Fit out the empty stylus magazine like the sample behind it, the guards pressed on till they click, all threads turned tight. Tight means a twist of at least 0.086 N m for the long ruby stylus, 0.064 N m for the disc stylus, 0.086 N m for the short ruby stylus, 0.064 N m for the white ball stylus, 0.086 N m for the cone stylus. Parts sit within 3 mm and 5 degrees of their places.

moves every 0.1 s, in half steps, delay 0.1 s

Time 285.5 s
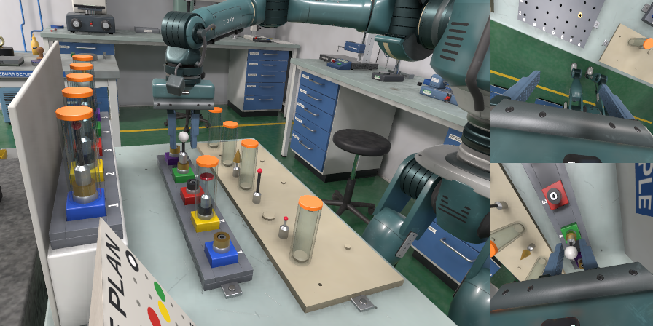C525 R475568411501600501410501457030e516500471 L585518314500600500449500586110e657454298

R500500500500388500500
R500500500500386500500
R500500500500386500500
R500500500500388500500
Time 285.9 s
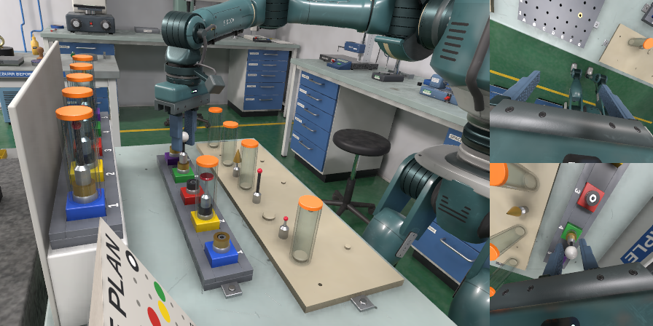C525 R475569411501600501470502404030e516501471 L585518314500600500449500586110e657454298

R500500500499388499500
R500498500499386499500e499492499
R500500500500386500500
R499498499499386501500
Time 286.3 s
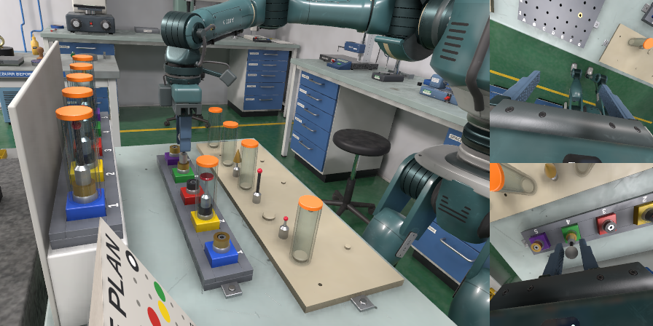C525 R475568411501600501551501414030e516501471 L585518314500600500449500586110e657454298

R500500500500388500500
R499500501500388500500
R500500500500386500500
R500500500500386500500
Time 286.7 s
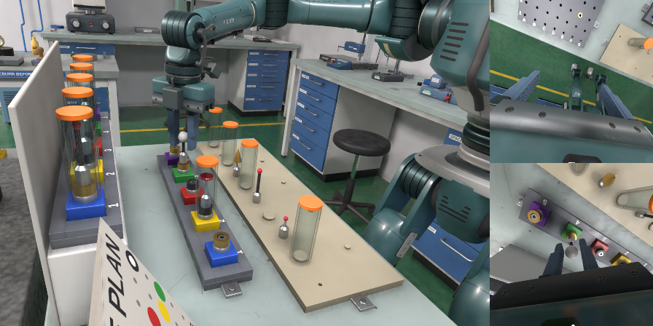C525 R475568411501600501598500479030e516502471 L585518314500600500449500586110e657454298

R500500500500386500500
R500500500499388499500
R500500500499388499500
R500500500500386500500
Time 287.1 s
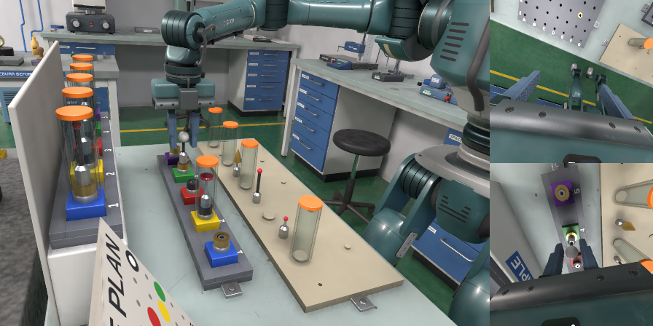C525 R475568411501600501581499558030e517502471 L585518314500600500449500586110e657454298

R500500500500386500500e500492500
R500500500500388500500
R500500500500388500500
R500500500500388500500
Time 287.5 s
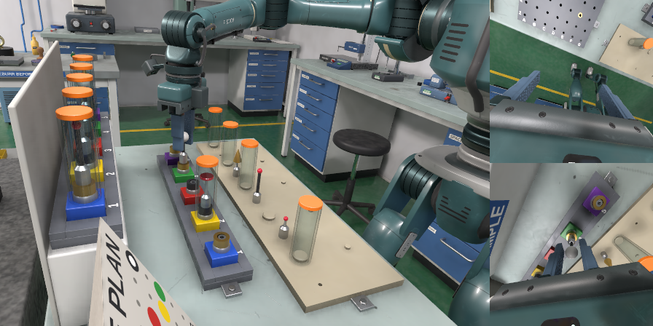C525 R475568411501600501513499599030e516502471 L585518314500600500449500586110e657454298

R500500500500386500500
R500498500500386500500
R500500500500394500488
R500500500500436500500
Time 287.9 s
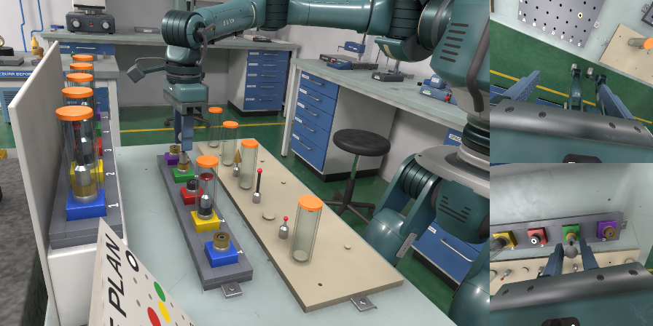C525 R475568411501600501436500577028e517502471 L585518314500600500449500586110e657454298

R500500500500490500500
R500500500500548500500
R500502500500590500500
R500502500500608500497e500494500
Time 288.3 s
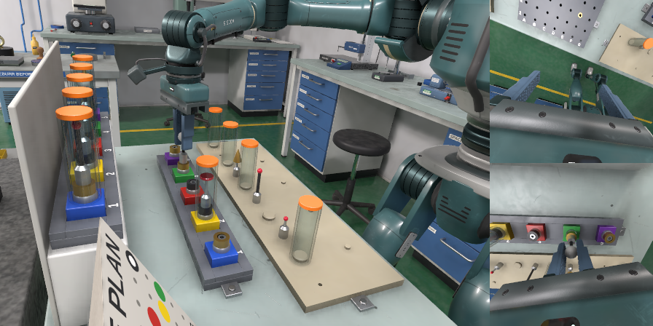C525 R475568411501600501457499591020e517503471 L585518314500600500449500586110e657454298

R500502500500610500500
R500502500500614500500
R500504500500614500500
R500504500500612500500
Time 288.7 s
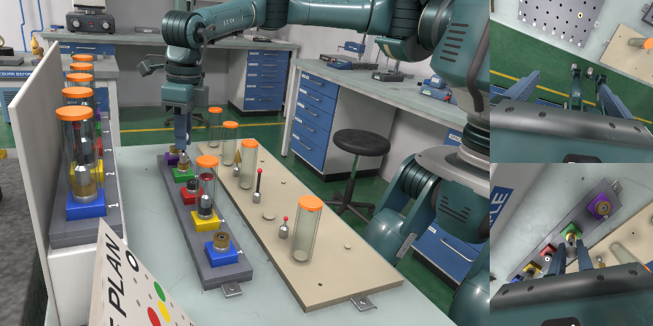C525 R475568411501600501537499593020e516502471 L585518314500600500449500586110e657454298

R500504500500612500500
R500504500500612500500
R500504500500614500500e500494500
R500504500500614500500
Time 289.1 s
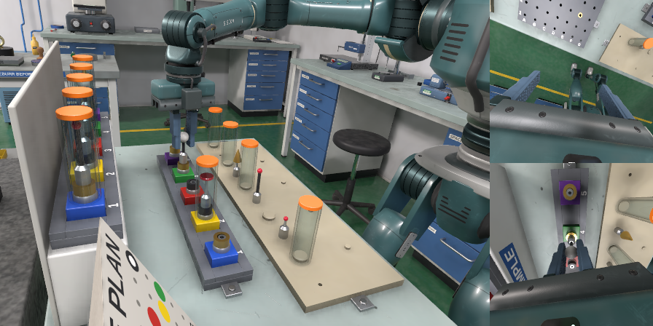C525 R475568411501600501593499536020e516502471 L585517314500600500449500586110e657454298

R500504500500614500500
R500504500500612500500
R500504500500612500500
R500504500500612500500
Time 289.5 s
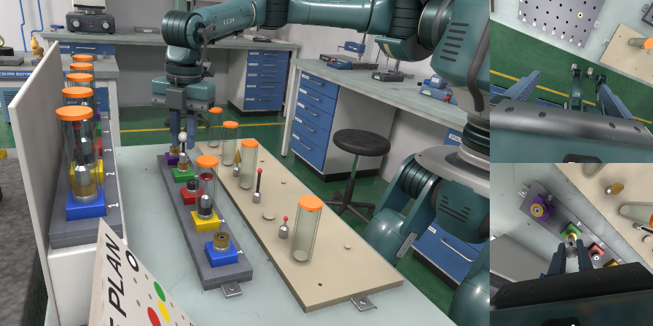C525 R475568411501600501590500456020e516502471 L585518314500600500449500586110e657454298

R500504500500612500500
R500504500501612499500
R500504500501612499500e499492496
R499504499500612500500
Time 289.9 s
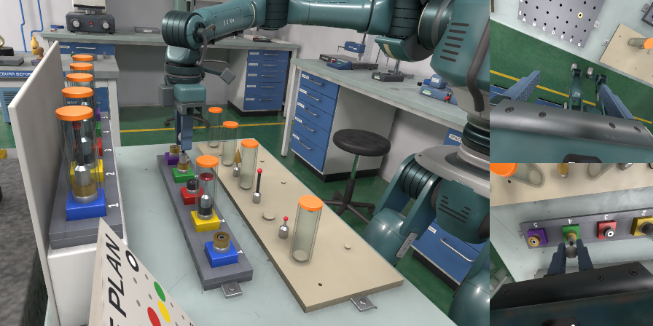C525 R476568411501600501529501404020e516501471 L585518314500600500449500586110e657454298

R499504499501614501500
R500504500500614500500
R500504500500614500500
R500504500500612500500
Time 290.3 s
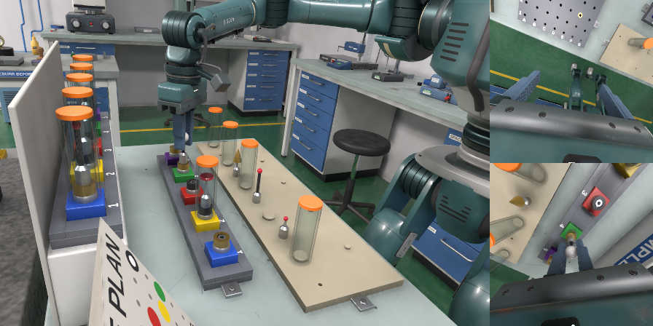C525 R475568411501600501449501414020e516501471 L585518314500600500449500586110e657454298

R499504501501612499500
R499504501501612499500
R500504500500612500500
R500504500500612500500
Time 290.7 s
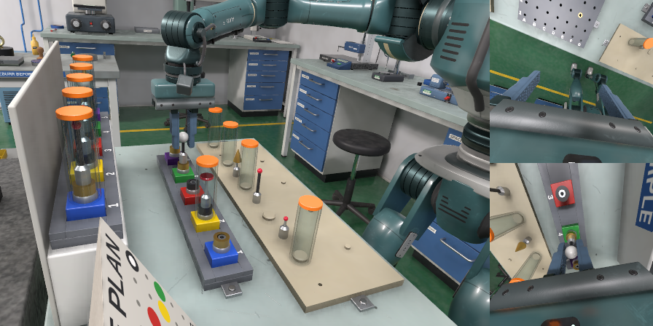C525 R475568411501600501402501479020e516501471 L585518314500600500449500586110e657454298

R500504500500604500500e499492499
R500504500501566499500
R500504500501526499500
hold
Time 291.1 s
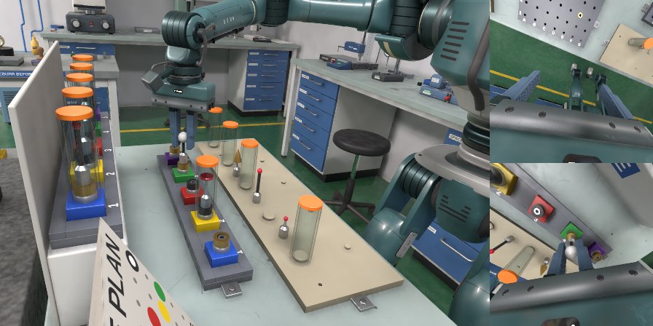C525 R475568411501600501404501529020e516500471 L585518314500600500449500586110e657453298

hold
R500502500500452500510
R500502500500406500500
R499502501500386500500
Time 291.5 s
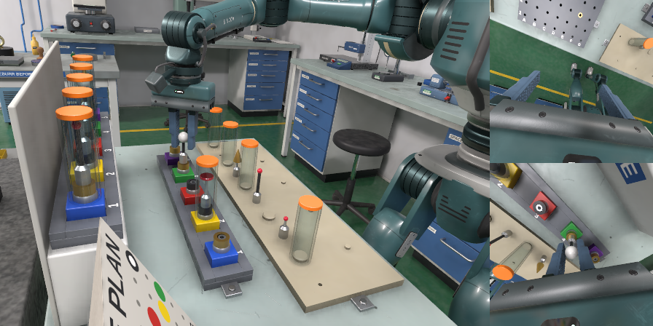C525 R475569411501600501400501498030e516500471 L585518314500600500449500586110e657453298

R500500500499386499500
R500500500499386499500
R500500500500388500500
R500498500500386500500
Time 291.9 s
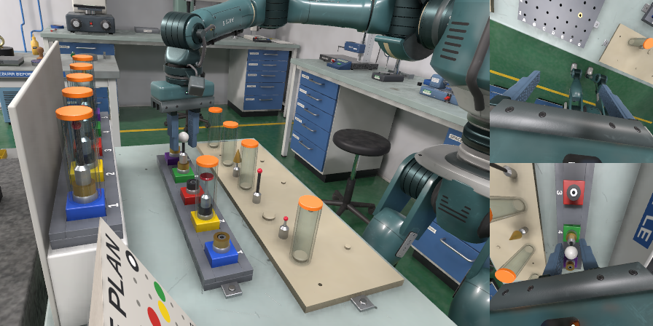C525 R475569411501600501434502425030e516501471 L585518314500600500449500586110e657453298

R500498500500386500500
R500500500499386501500
R500500500499386501500
R500500500500386500500e500494500
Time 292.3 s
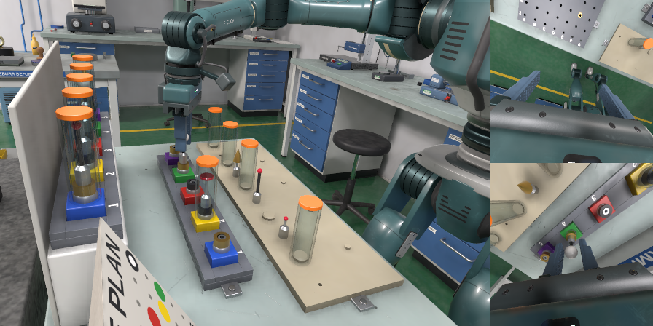C525 R475569411500600501512501401030e517502471 L585518314500600500449500586110e657453298

R500500500500386500500
R500498500499388499500
R500500500500386500500
R500500500500388500500
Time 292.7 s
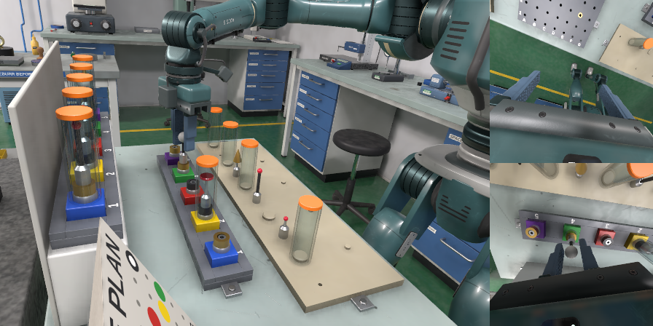C525 R475568411501600501581500442030e516501471 L585518314500600500449500586110e657453298

R500500500500388500500
R500498500500386500500
R500500500500386500500
R500500500500386500500
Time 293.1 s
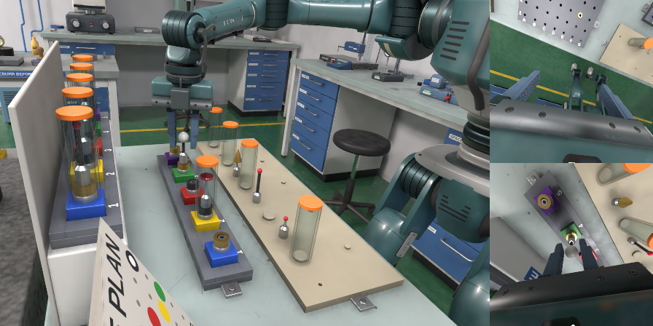C525 R475568411501600501598499521030e517502471 L585518314500600500449500586110e657453298

R500500500500388500500
R500500500500388500500e499492499
R500500500500386500500
R500498500499386499500
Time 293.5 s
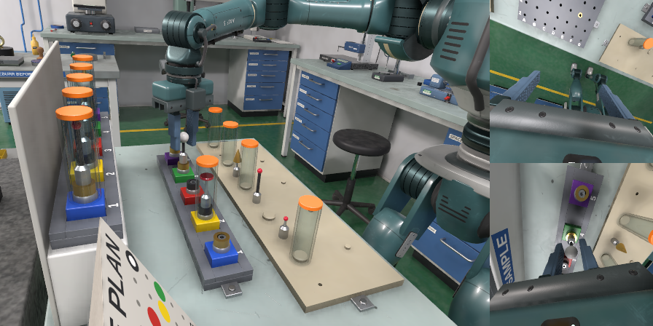C525 R475568411500600501551499586030e517501471 L585518314500600500449500586110e657454298

R500498500501386499500
R499500501500386500500
R499500499500388500500
R500500500500388500500
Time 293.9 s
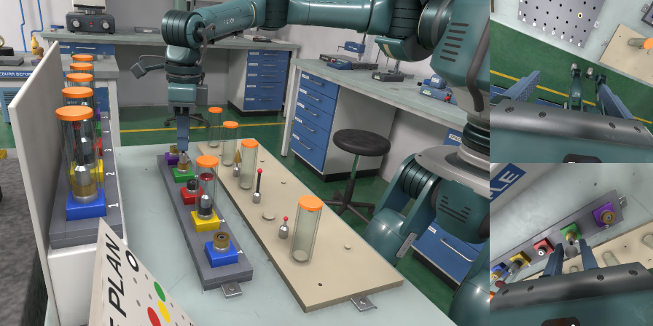C525 R475568411501600501471499596030e517502471 L585517314500600500449500586110e657454298

R501500499500394500488
R500500500500436500500
R500500500500488500500
R500500500500546500500
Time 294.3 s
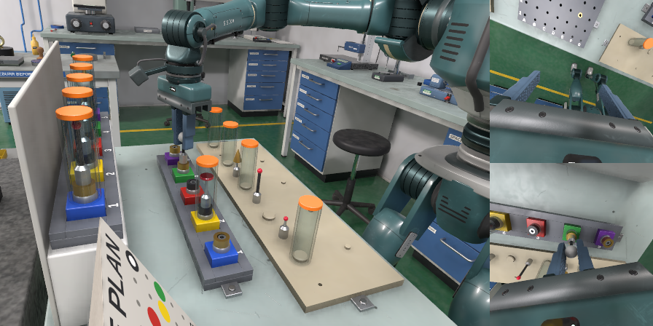C525 R475568411501600501431500572020e517502471 L585518314500600500449500586110e657454298

R500502500500590500500
R500502500500610500497e500494500
R500504500500612500500
R500504500500612500500
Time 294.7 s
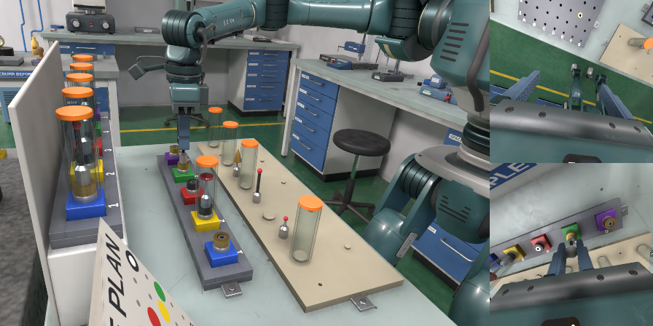C525 R475568411501600501496499600020e517502471 L585517314500600500449500586110e657454298

R500504500500612500500
R500506500501614499500
R500506500500614500500
R500506500500614500500
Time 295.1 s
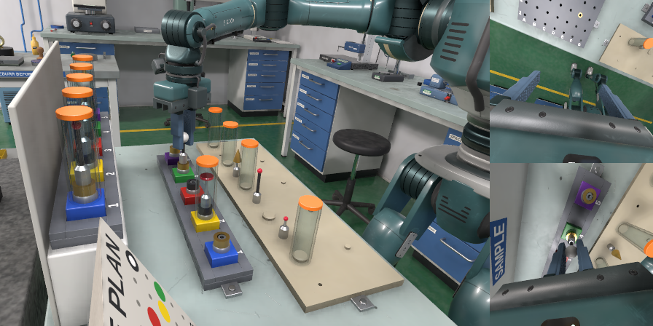C525 R475568411501600501571499570020e517502471 L585518314500600500449500586110e657454298

R500506500500612500500e500496500
R500506500500612500500
R500506500500614500500
R500508500500614500500
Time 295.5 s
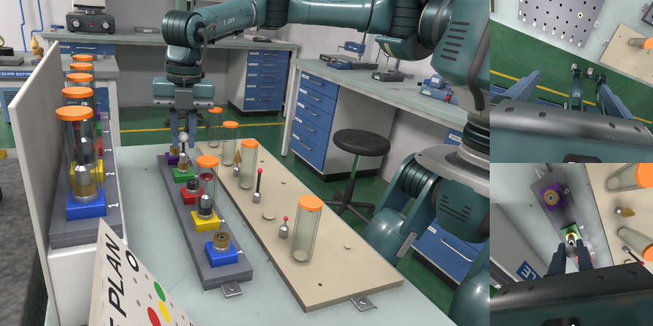C525 R475568411501600501600499495020e517502471 L585518314500600500449500586110e657453298

R500508500501612499500
R500508500501614499500
R500508500500612500500e499494499
R500508500500612500500e500494500
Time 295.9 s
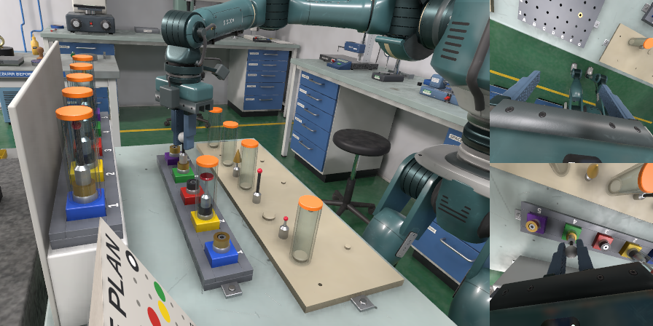C525 R475568411501600501565500424020e516501471 L585518314500600500449500586110e657454298

R500508500500614500500
R500508500501612499500
R500510500501612499500
R500510500501612499500
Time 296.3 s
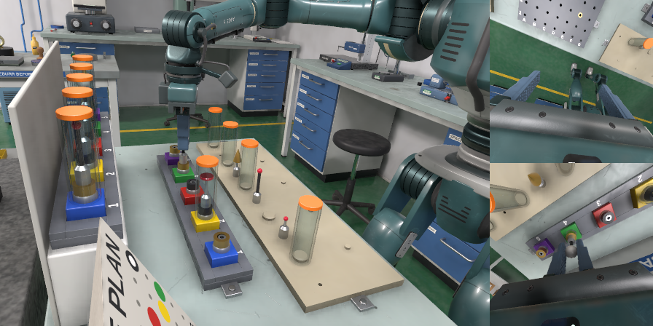C525 R476568411501600501488501401020e516501471 L585517314500600500449500586110e657454298

R499510501500614500500
R499510501500614500500
R499510501501614499500
R499510501501614499500
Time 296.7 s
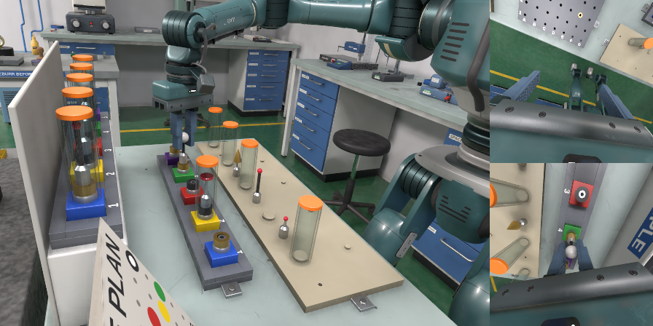C525 R475568411501600500418501442020e516501471 L585517314500600500449500586110e657454298

R499510501503612500500e500496497
R499510501503612500500e500492497
R500510500500606500500
R500510500500566500500
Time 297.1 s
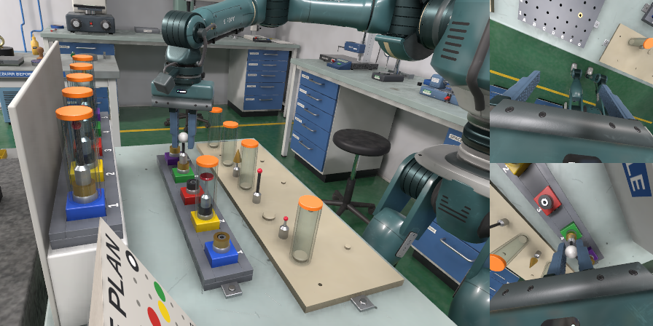C525 R475568411500600501402500519020e516500471 L585518314500600500449500586110e657453298

R500510500501524499500
R500510500501504499500
hold
hold
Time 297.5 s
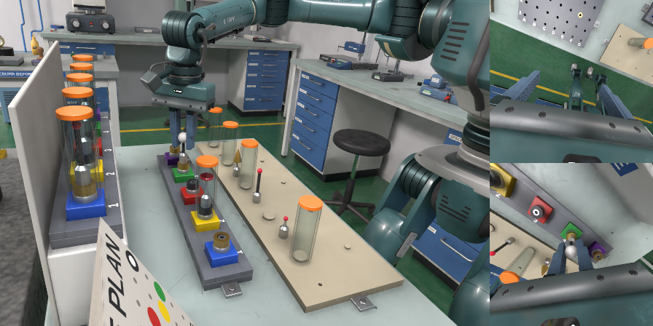C525 R475568411501600501405500530020e516500471 L585517314500600500449500586110e657453298

R500510500500456500510
R500510500499414499500
R500508500499396499500
R499498501500396500500
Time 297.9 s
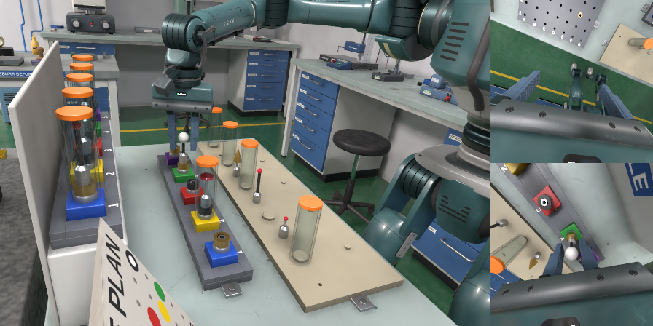C525 R475570411501600501402501482030e516501471 L584518314500600500449500586110e657454298

R500496500500396500500
R500498500500396500500
R500498500500396500500
R500498500500396500500
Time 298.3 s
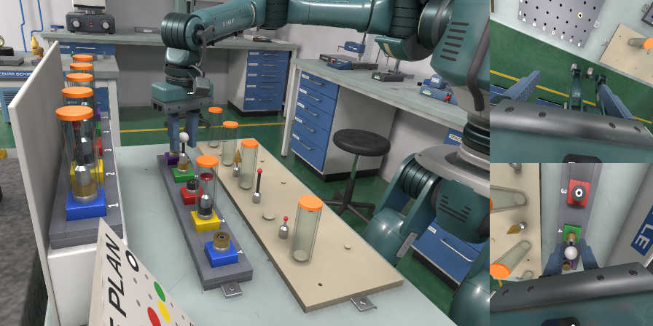C525 R475569411501600501442502419030e516502471 L585517314500600500449500586110e657453298

R500498500500398500500
R500498500500396500500e500494500
R500498500499398499500
R500498500499398499500
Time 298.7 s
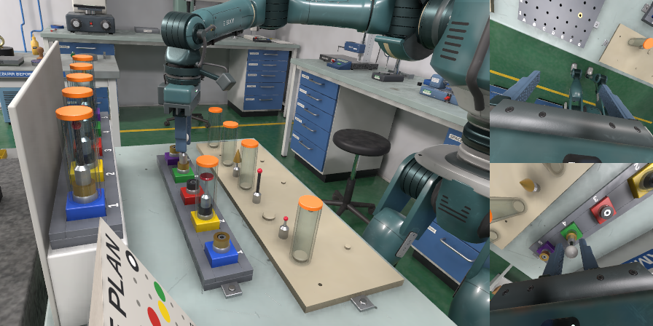C525 R475568411501600501513501401030e516501471 L585517314500600500449500586110e657453298

R500498500500396500500
R500498500499396501500
R500498500499398501500
R500498500500396500500
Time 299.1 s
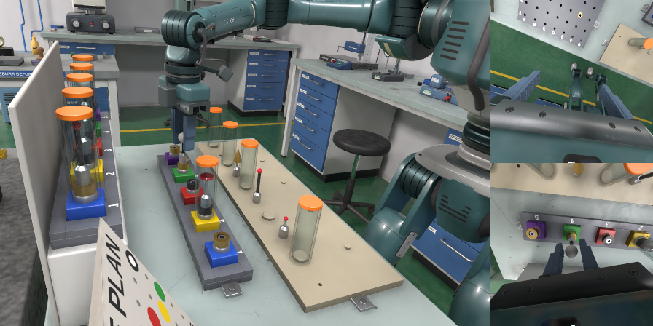C525 R475568411501600501578500437030e517502471 L585518314500600500449500586110e657453298

R500498500500396500500
R500500500500396500500
R500500500500398500500
R500498500500398500500e499492499
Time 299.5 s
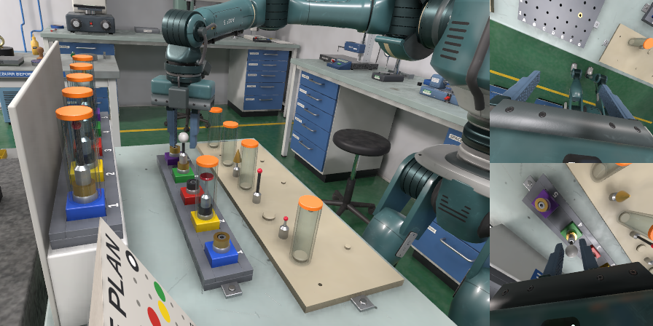C525 R475568411500600501600499508030e517502472 L585518314500600500449500586110e657453298

R500498500500396500500
R500496500500402500484
R500498500501442499500
R500500500501490499500
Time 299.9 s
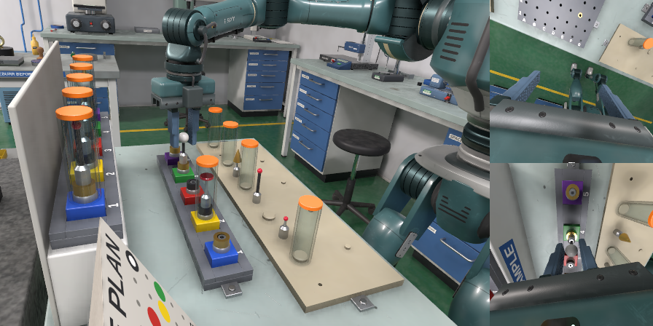C525 R475567411501600501576499565021e516501471 L585517314500600500449500586110e657454298

R500502500500546500500
R500504500500588500500
R500506500500608500500
R500506500500610500493
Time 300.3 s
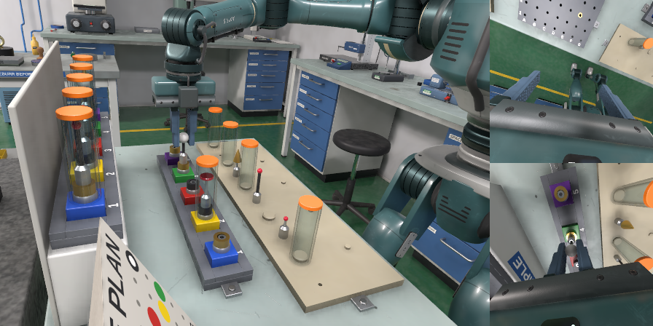C525 R475567411501600501598499518019e516501471 L585517314500600500449500586110e657454298

R499508499500612500504
R499510499500612500500
R500512500500610500500e500496500
R500512500500612500500
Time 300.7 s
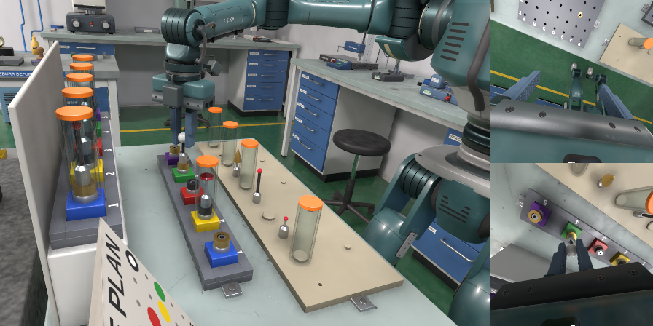C525 R475567411501600501581500441019e516501471 L585517314500600500449500586110e657453298

R500514500500612500500
R500514500501612499500
R500516500501610499500
R499516501501612499500
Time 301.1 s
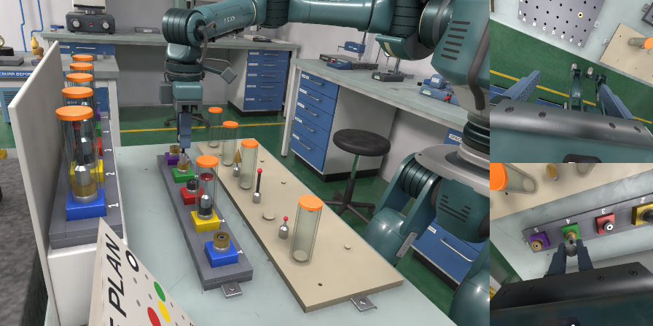C525 R476567411501600501513501401019e516501471 L585518314500600500449500586110e657453298

R499518501501610499500
R499518501501610499500
R499518501501612499500
R500516500500614500500e499498499
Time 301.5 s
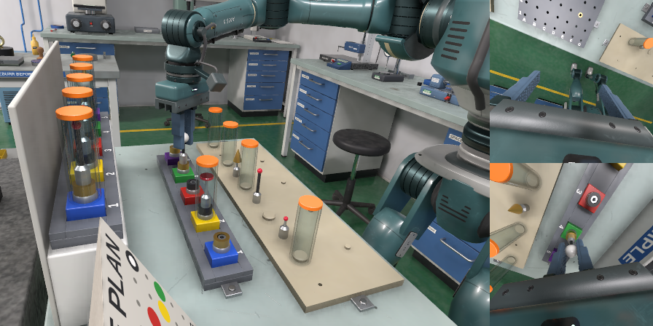C525 R475568411501600501438501421020e516502471 L585518314500600500449500586110e657453298

R500514500501614501500
R500512500501606499500
R500512500501568499500
hold
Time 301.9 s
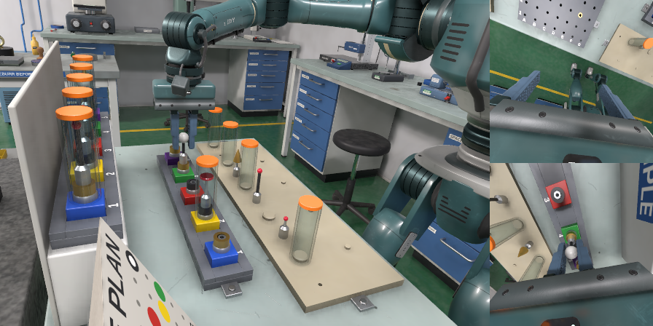C525 R475569411501600501402501479020e516501471 L585517314500600500449500586110e657454298

hold
hold
R499510501500500500514
hold
hold
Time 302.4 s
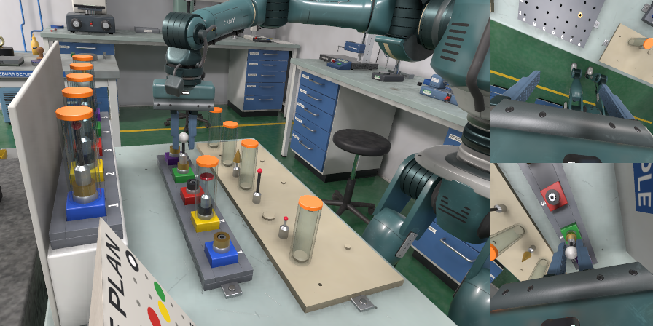C525 R475570411500600501402501481026e516501471 L585518314500600500449500586110e657454298

hold
hold
hold
hold
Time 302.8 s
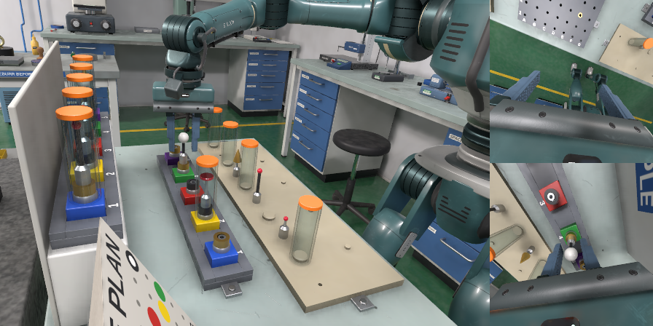C525 R475570411500600501402501481034e516501471 L585517314500600500449500586110e657454298

R500478500
R500452500
R503426500
R508418500501500499521
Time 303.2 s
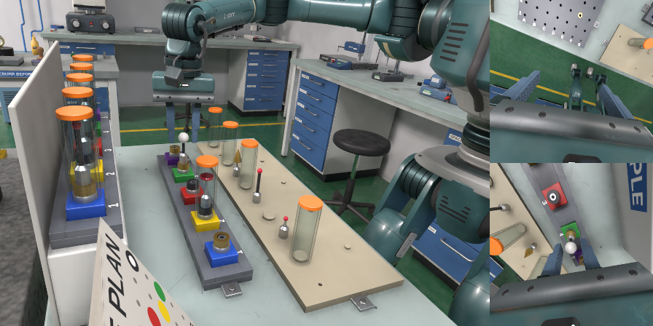C525 R475561411500600501402501481034e517498472 L585518314500600500449500586110e657454298

R525436498501498499500
R547468496500496500500
R574498495499492499500
R589516494499490499500
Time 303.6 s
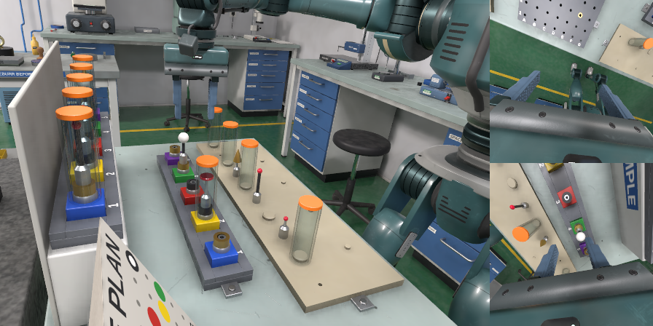C525 R485553410501600501403501478055e518494477 L585518314500600500449500586110e657454298

R596528493500488500500
R595530494500488500500e505500520
R579524495501490499500e503502511
R558516497501494499500e501504507
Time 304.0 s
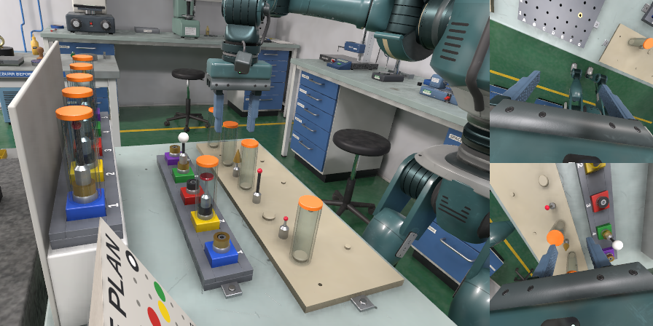C525 R504558409500600501405500470055e519495481 L585517314500600500449500586110e657453298

R531510498e500504500
R511504500
R503500500499500499500
R500500500
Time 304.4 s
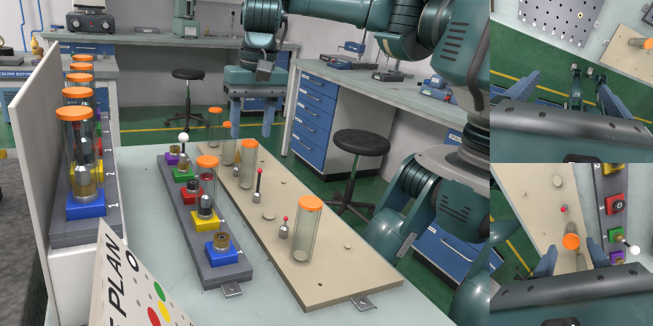C525 R508559409500600501405501469055e519495481 L585518314500600500449500586110e657454298

R500506500
R499526499
R500552500
R500578500
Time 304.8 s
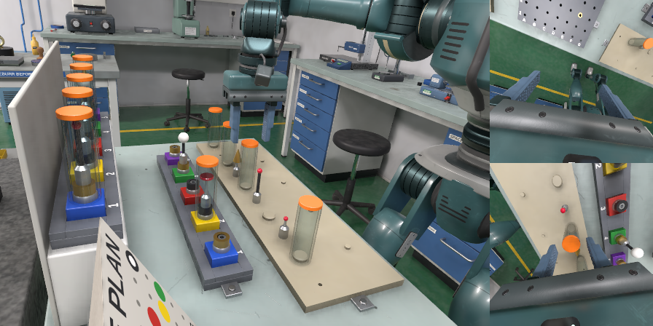C525 R508565409501600501405501469055e519498481 L585518314500600500449500586110e657453298

R500590500
R500580500
R500560500500500500476
R500534500
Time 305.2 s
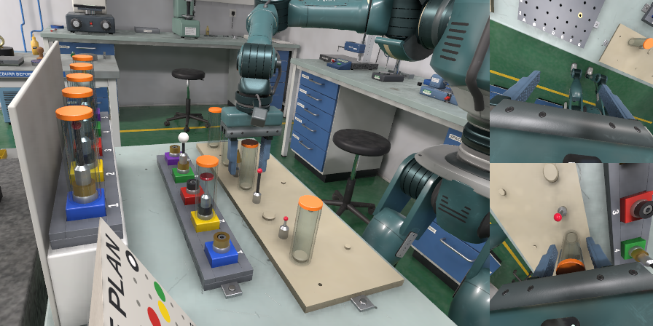C525 R508581409501600501405501469053e518505479 L585518314500600500449500586110e657453298

R500514500
R500502500
hold
hold
R500500500500500500496
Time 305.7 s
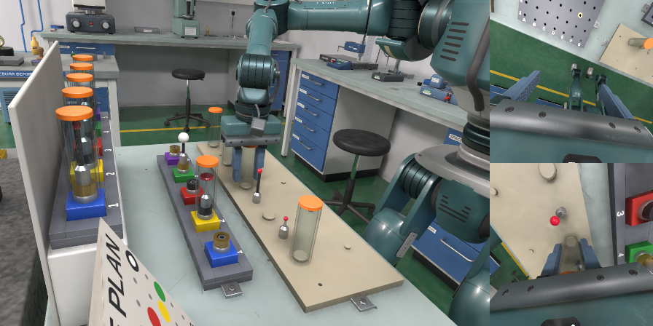C525 R508583409501600501405501469034e518506478 L585518314500600500449500586110e657453298

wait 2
R497480500e500486503
R494458500e500474506
R489434500
R484420501
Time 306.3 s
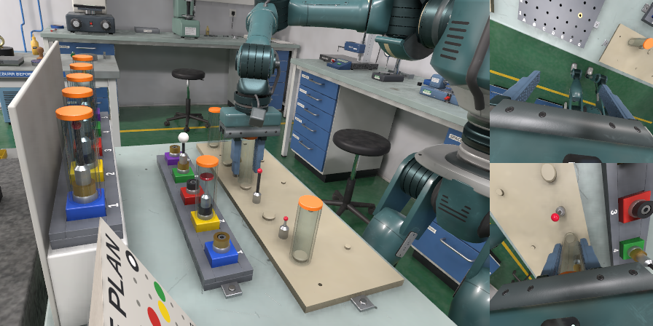C525 R507575409501600501405501469034e518502479 L585518314500600500449500586110e657453298

R479410501
R477414503
R482428501
R487448501
